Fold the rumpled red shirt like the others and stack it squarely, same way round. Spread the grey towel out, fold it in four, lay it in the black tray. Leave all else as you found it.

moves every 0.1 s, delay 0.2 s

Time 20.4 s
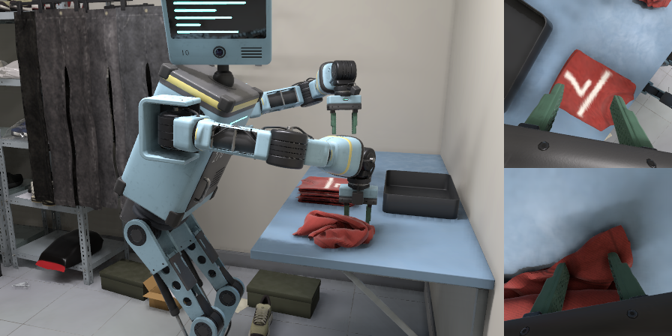C514 R579633586500600500596500472050e521562538 L580574651501598483400500494059e558546730

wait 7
R500502500
hold
R500502500500500500493
hold
R500503500
hold
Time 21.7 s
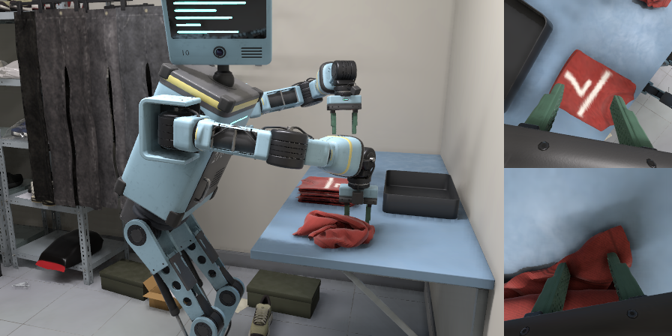C514 R579634586500600500596500472044e521563538 L580574651501598483400500494059e558546730

R500502499500500500493
hold
hold
hold
R501503499500500499494
hold
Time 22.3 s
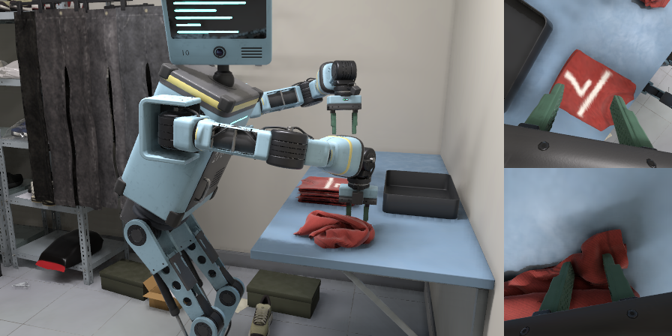C514 R579634586500600500596500472037e521563538 L580574651501598483400500494059e558546730

R501502500500500500493
hold
R501503500500500499493
R500502499
R500502499500500500493
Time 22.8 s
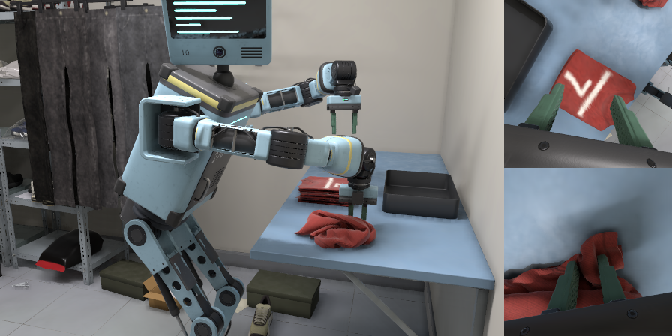C514 R579634586500600500596500472019e521563538 L580574651501598483400500494059e558546730

hold
R501503500500500500494
hold
R500503499500500499495
R500503499500500499495
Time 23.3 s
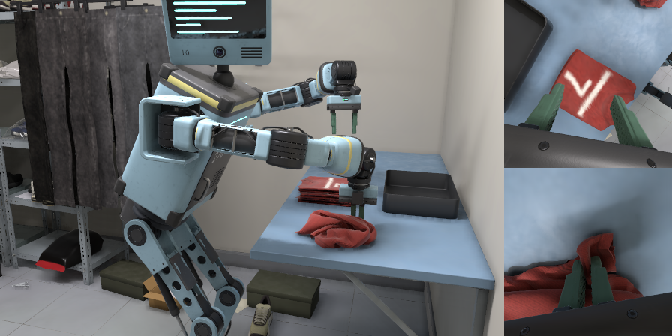C514 R579634586500600500596500472009e521563538 L580574651501598483400500494059e558546730

R500502499
hold
hold
R500503499
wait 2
R500494499500501501500
R499484499500502501500
R499472499500502500500
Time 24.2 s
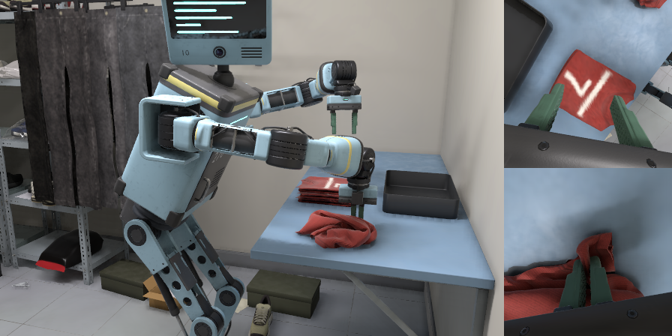C514 R579633586500600500596500471008e521562538 L580574651501598483400500494059e558546730

R497464500500503500500
R497460500500504500500e498477496
R497461500500504500500e498477497
R496461499500504501500e497478497
R495461499500505501500
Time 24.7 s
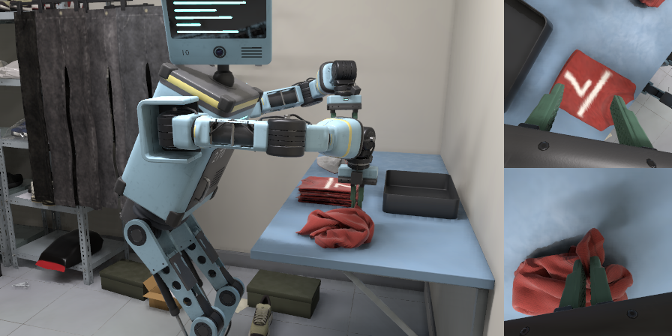C514 R578614585500600500594500466008e520552535 L580574651501598483400500494059e558545730

R495460499501505500500
R494462499502506499500
R493462499504507498500
R492461499505507498500e490482489
R491461500507508497500e488481487
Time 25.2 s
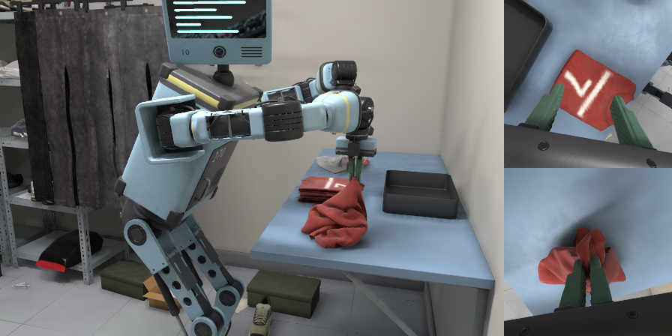C514 R574593585502600503590500456008e517542532 L580574651501598483400500494059e558545730

R491461500508509496500
R491461499508509496500
R491462499508509496500
R492461499509509495500
R493461499509509494500e483487486
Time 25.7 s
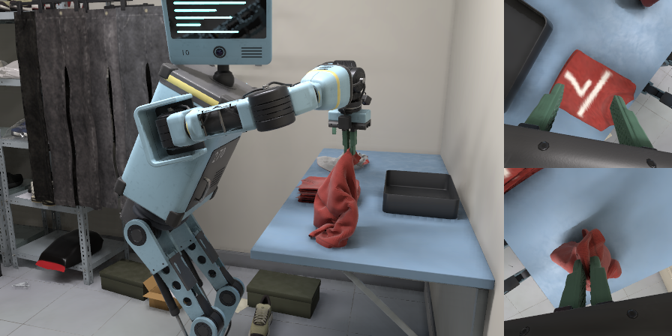C514 R569571584510598516582501443007e509534524 L580574651501598483400500494059e558545730

R494461498508509493500e483485488
R495460498508509493500e485485491
R497461499508508493500
R499461498507508493500
R501461498506508493500
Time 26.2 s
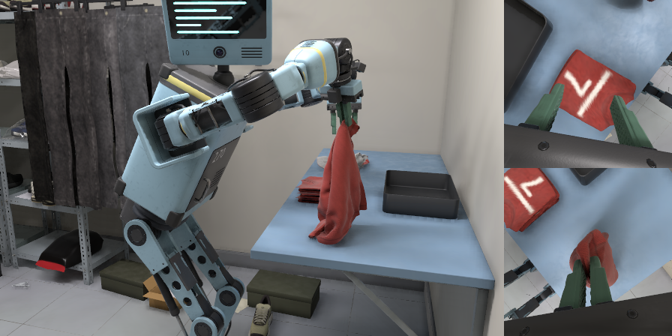C514 R566549584526592528571501430007e501527518 L580574651501598483400500494059e558545730

R502460498505509492500
R503460498505509491500e489485499
R502460498505509490500e489484500
R502460498506509490500e489485500
R503460498506510490500
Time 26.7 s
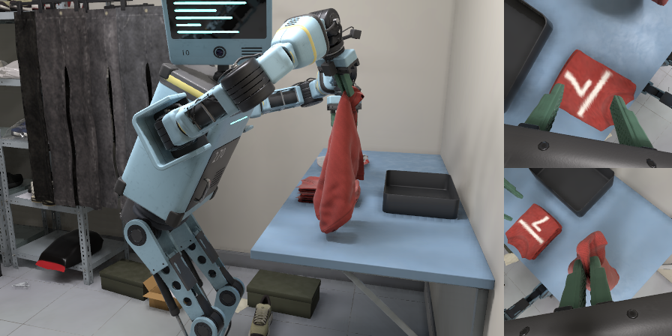C514 R567528583545584531559498419007e495519518 L580574651501598483400500494059e558546730

R503460497506511489500
R503460498506511488500
R502459498506511488500
R502459498506511488500e489485503
R503459498506511487500e492487504
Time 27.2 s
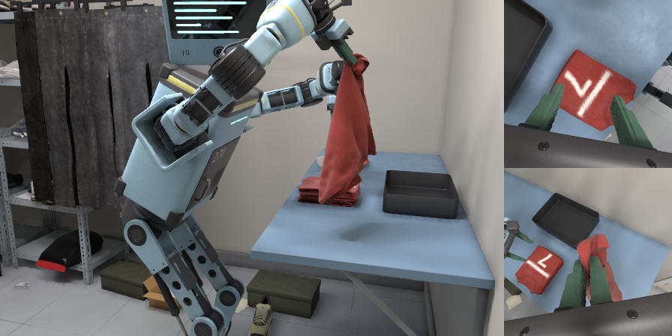C514 R568506581567569529541498409007e491513518 L580574651501598483400500494059e558546730

R503460498506511487500e499493505
R502468498505509490500e502496505
R501477499503507493500e502498504
R501488500502504496500
R501496500
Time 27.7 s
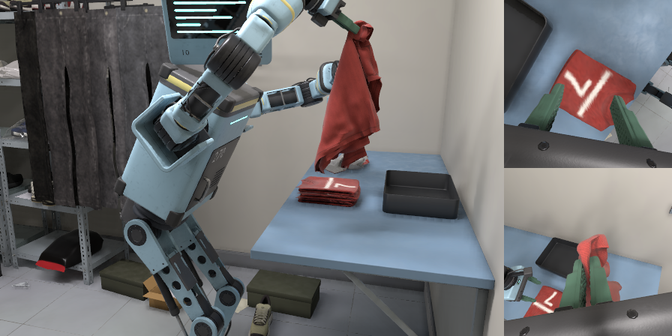C514 R569487580583552521524500403007e489508521 L580574651501598483400500494059e558545730

R500499499500500499500
hold
hold
hold
hold
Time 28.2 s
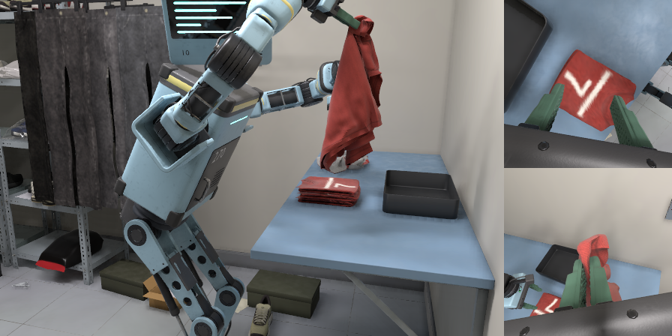C514 R569486580584550520523501403007e489508521 L580574651501598483400500494059e558546730

hold
hold
hold
hold
hold
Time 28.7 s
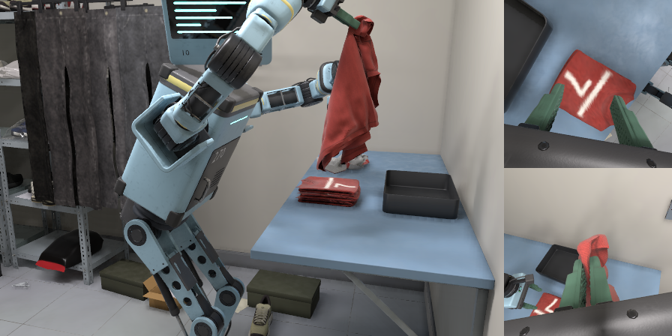C514 R569486580584550520523501403007e489508521 L580574651501598483400500494059e558546730

hold
hold
hold
hold
hold
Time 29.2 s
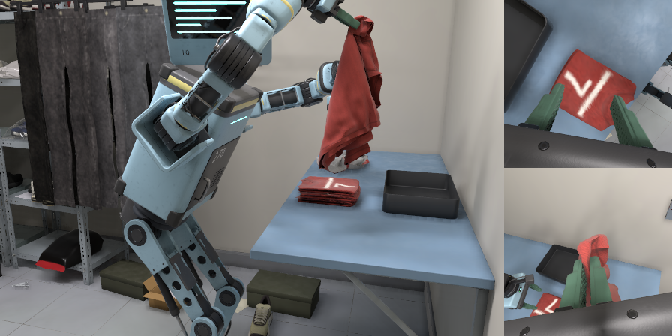C514 R569486580584550520523501403007e489508521 L580574651501598483400500494059e558546730

hold
hold
hold
hold
hold
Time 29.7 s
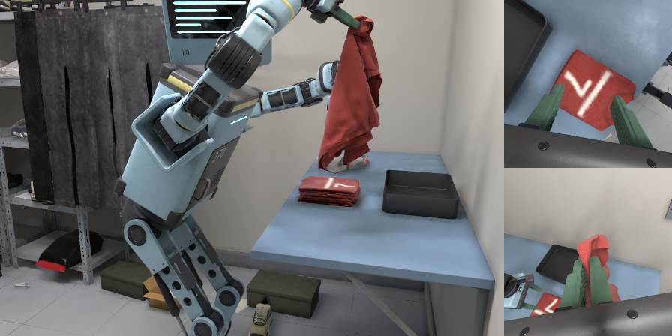C514 R569486580584550520523501403007e489508521 L580574651501598483400500494059e558546730

hold
hold
hold
L501498500497501500503
L501496500494502501506
L502495500491504501500
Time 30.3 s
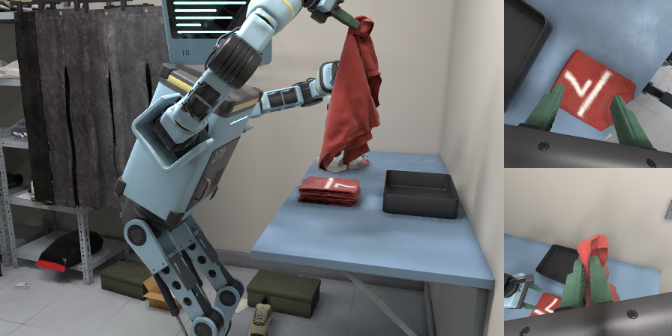C514 R569486580584550520523501403007e489508521 L580574651501598481400500495061e558546731

L503493499489505501504
L503492499488506501500
L503492499487506501504
L502492499487505502500
L502491499487505502504
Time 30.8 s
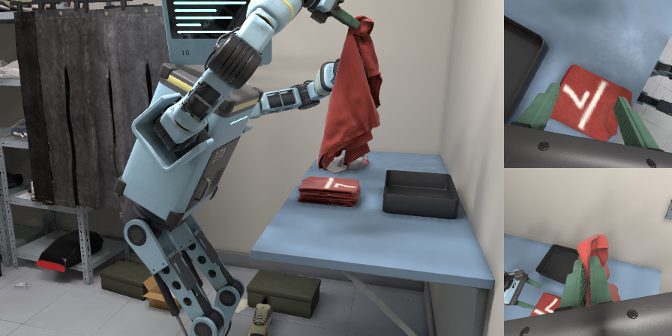C514 R569486580584550520523501403007e489508521 L581570650496592461400498504073e555550737

L503491499487506502500
L503492499487506501503
L502492499487505501500
L502491500487505502504
L502490500487506502500
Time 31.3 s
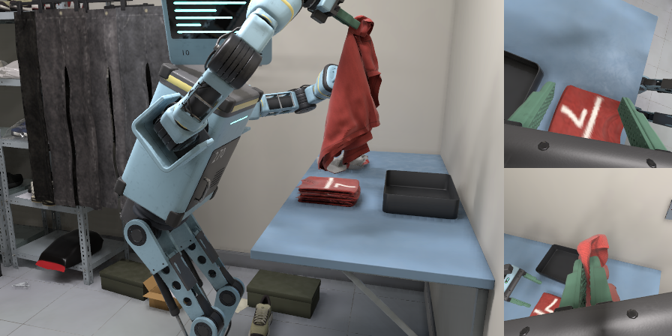C514 R569486580584550520523501403007e489508521 L583565650489580441401497515080e552554742

L502491500487506502504e495506507
L502491499487505502500
L502491500487505501500
L502493500490504501500
L502495500493503501500
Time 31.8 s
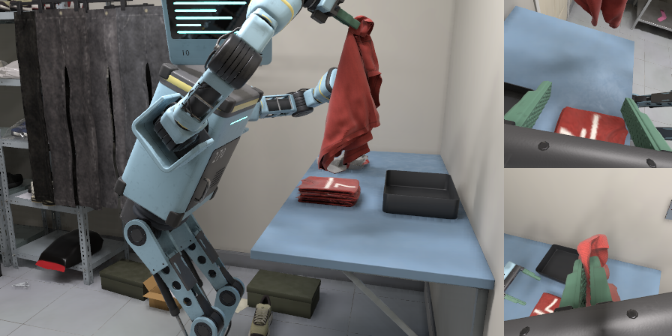C514 R569486580584550520523501403007e489508521 L584560650479563425403499526088e550559744

L500497500
hold
hold
hold
R499501501500498500500 L500502499499500500500
R498502501500495500500 L499503499
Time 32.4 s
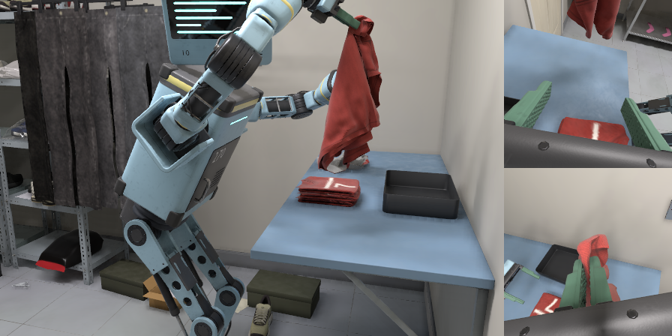C514 R569486580584550520523500403007e489508521 L584558650477558422404500529088e550560745

R497503501500492501500 L497505498500501500500
R497504501500490501500 L496506497500501500496
R496505501500489500500 L496507497499501501500
R496505502500489500500 L497506498499501501497
R495504502500489500500 L497506498499501500500
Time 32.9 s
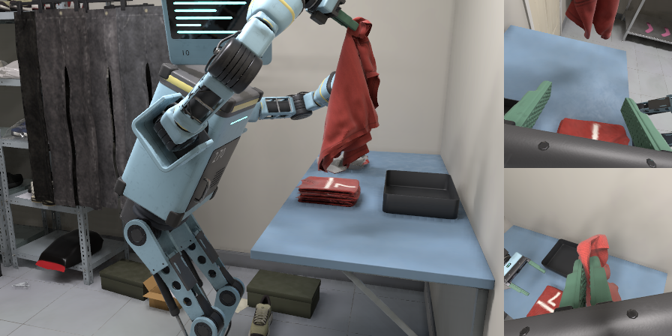C514 R568488581580551531536500407007e490513518 L583561649476557421404500530084e550561745

R495505502500489501500 L497506498499501500500
R495505502500489501500 L497506497
R496505502500488500500 L496506497499501500496
R495504501499488500500 L496507498
R495504501499488500500 L497507498499501501500
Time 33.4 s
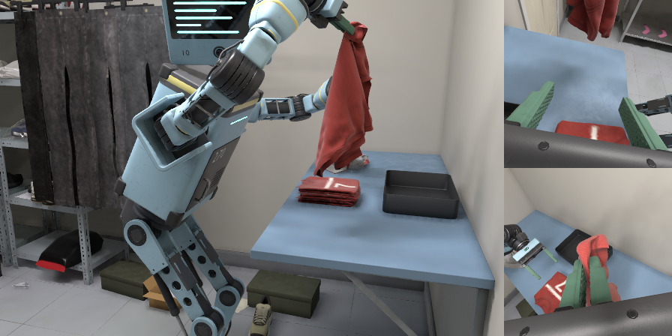C514 R565490582572551547555500416007e491518515 L581564647474555421405500531078e549563746

R495504502500488500500 L497506497
R495505502500488501500 L497506497499501500496
R495505501500488501500e503505499 L496506497
R495504502500488500500 L496507498
R494505501500489500500 L496507498499501501500
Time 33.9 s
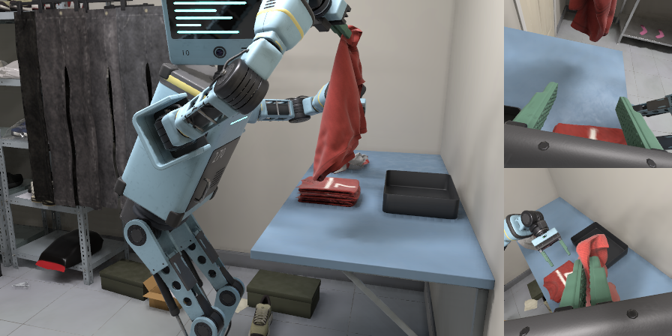C514 R562492583559552562572500431007e494523514 L579568646472554420406500533074e549565746

R494505502499489501500 L497506498499501501496
R494504501499488501500 L497506497499501500500
R495505501500488500500 L497506498
R495505501500488500500 L497506498499501500500
R494504501500488501500 L497506498499501501495
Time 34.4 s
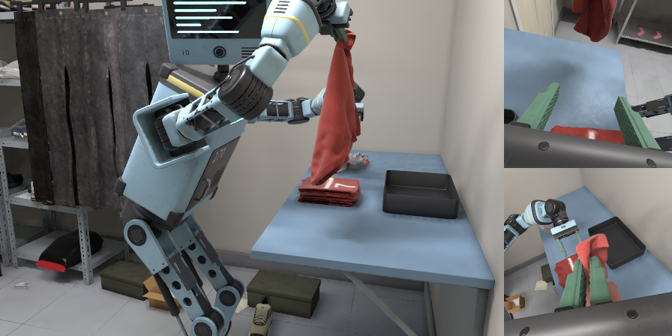C514 R559495583544552573586500449007e497527514 L577571645471552420406500534070e548567746

R494504501500488501500 L496507497
R494505501500489500500 L496507497499501500500
R494505501499489500500 L497506497
R494504501499489500500 L497506498499501500496e500499500
R494504501500489501500 L496506498
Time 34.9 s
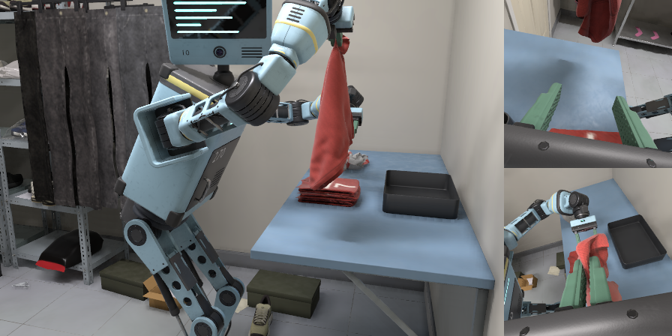C514 R556497583527552581595500468007e500529517 L575575643469551419407500536065e548569746

R494505500500489501500 L497506498
R495503500500491500500 L498506498500501500500
R497502500500494500500 L498504499
R498501500500497500500
R499501500
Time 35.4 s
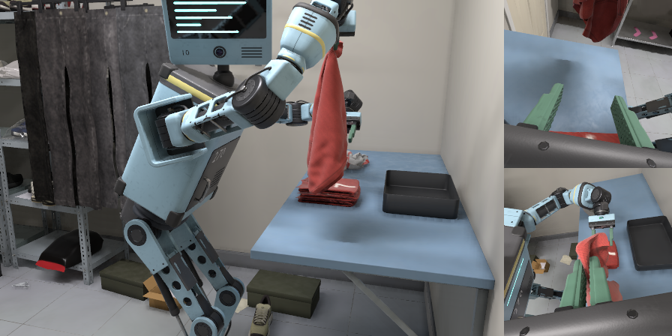C514 R553499584511553584599500487007e504531519 L574578642468550420407500537061e547570747

hold
hold
hold
hold
hold
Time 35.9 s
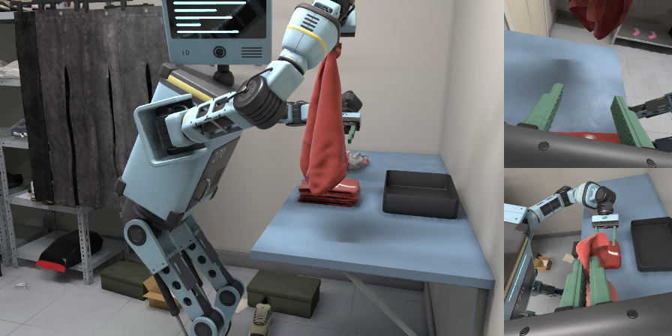C514 R553500583510553584599500488007e504531519 L574578642468550420407500537061e547570747

hold
hold
hold
hold
hold
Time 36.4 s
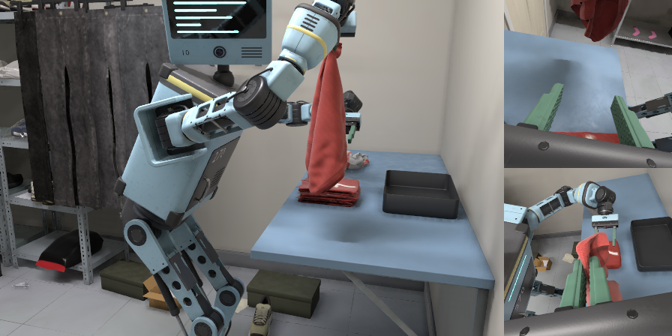C514 R553500583510553584599500488007e504531519 L574578642468550420407500537061e547570747

hold
hold
hold
hold
hold
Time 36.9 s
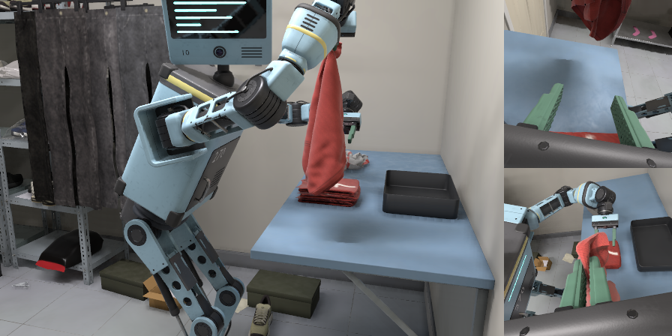C514 R553500583510553584599500488007e504531519 L574578642468550420407500537061e547570747

hold
hold
hold
hold
hold
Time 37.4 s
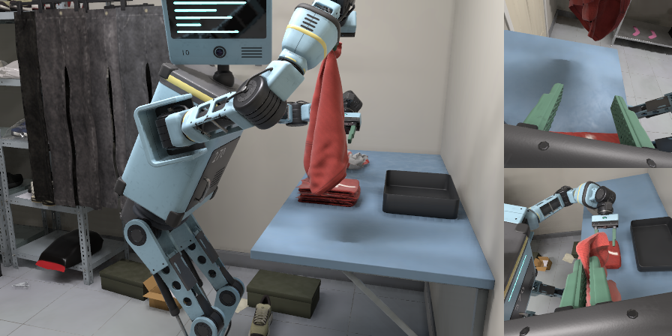C514 R553500583510553584599500488007e504531519 L574578642468550420407500537061e547570747

hold
hold
hold
L495500494499500501500
L490501488498499501500
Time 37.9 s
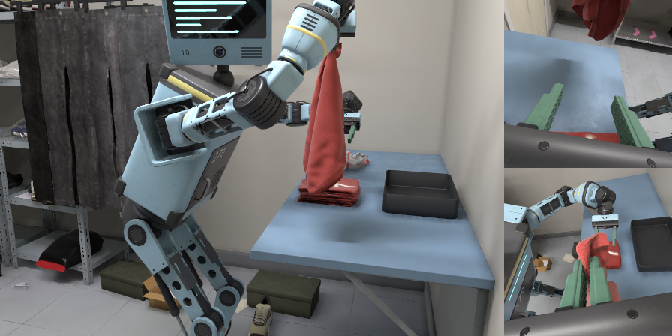C514 R553500583510553584599500488007e504531519 L574578642468550420407500537061e547570747

L485502481498498501500
L481502475498498501500
L479502473497499501500
L479502473497498501500e505503493
L479502474497498501500e506502492
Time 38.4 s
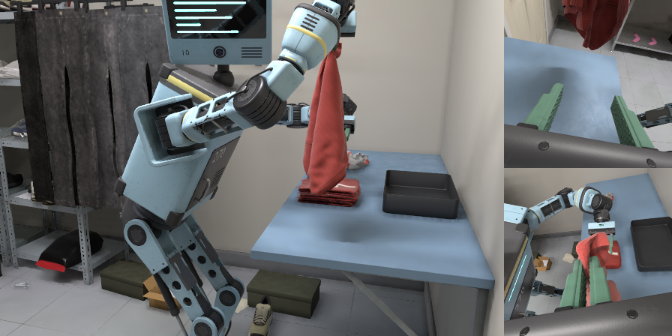C514 R553500583510553584599500488007e504531519 L565579631469546417406500535061e549572744

Re498497499 L480501475497498501500e506503490
L484502479498499501500e506503490
L489501485498499501500
L494501492
hold
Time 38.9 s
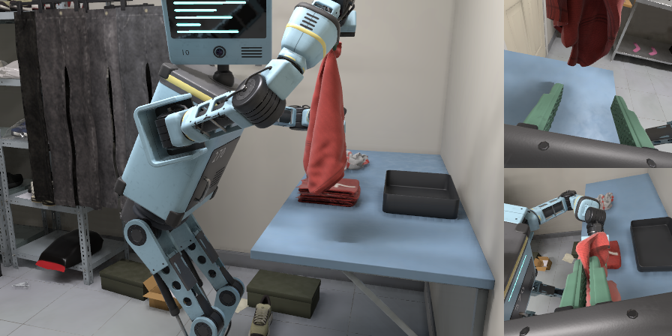C514 R553500583510553584599500488007e503531519 L555580619471542414405500532061e552573739

hold
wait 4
L497499497499500500497
L493498493498499500493
L489497488498499500500
L488496485497498501496
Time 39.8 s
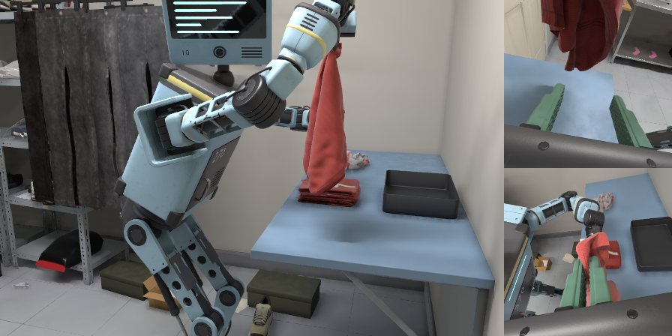C514 R553500584510553584599500488007e503531519 L554580617471540413405500531054e552574738

L488496484496498501500
L488497484497499501496
L489497483498499500500
L491498482498499500500e508496486
L492499481
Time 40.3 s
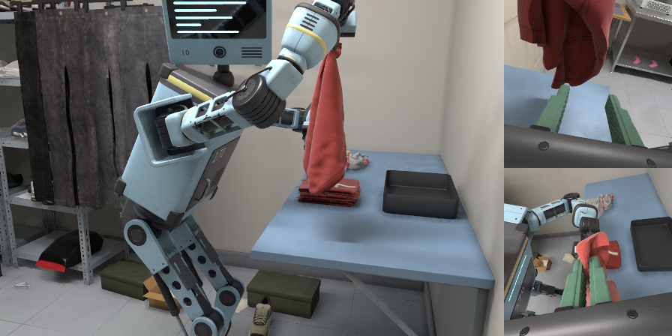C514 R553500584510553584599500488007e503531519 L547578608473535410404500529046e556575733

L494500481
L495500481
L495500481
L494500481
L494501482
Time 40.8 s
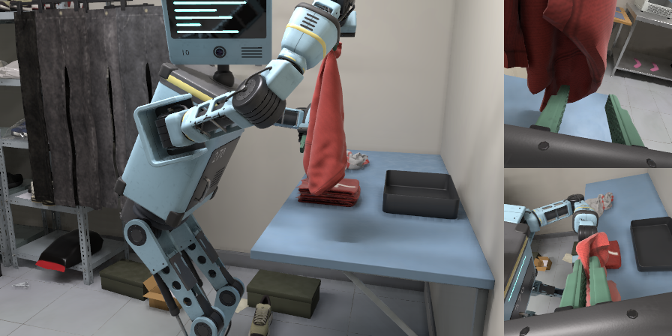C514 R553500584510553584599500488007e503531519 L544577598473534410404500529046e560574723

L495501485
L497500489
L498500494
hold
hold
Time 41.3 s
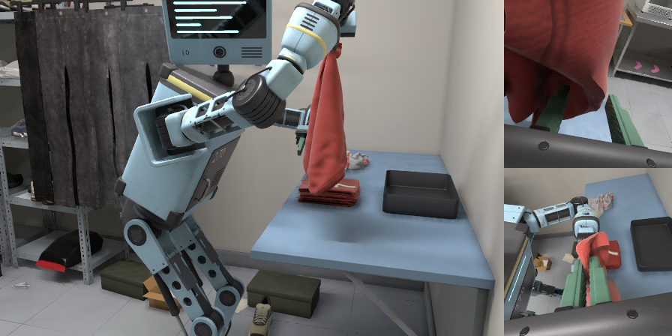C514 R553500583510553584599500488007e503531519 L541578591473534410404500529046e562573716

hold
L500500499500500500496
L500500498500500500487
L500500497
L500500497500500501492e501497498
L500500498
